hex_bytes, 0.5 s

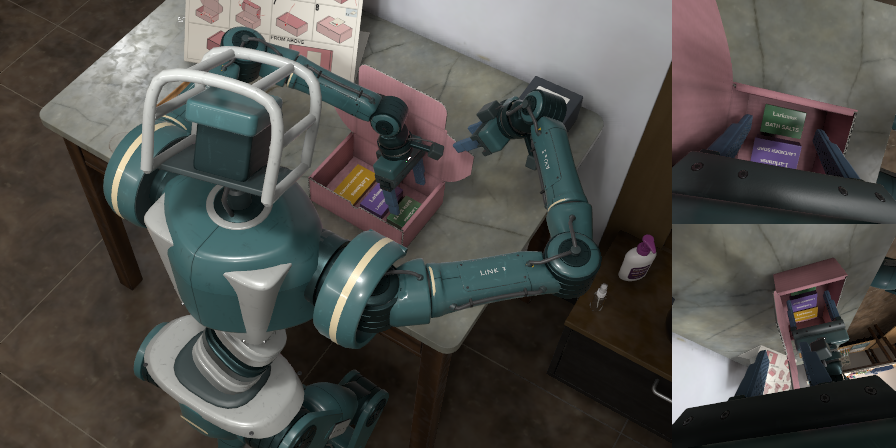R 234 1331 1143, -51 77 37, -59 -1 -80, 44. L 125 1492 1132, 20 97 -15, -59 0 -81, 85. Base. Camera 1569, -1 82 58, 100 1 0

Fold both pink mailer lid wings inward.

8057FD8728008008009A74DF7F648F80B8AB7FA557800800800
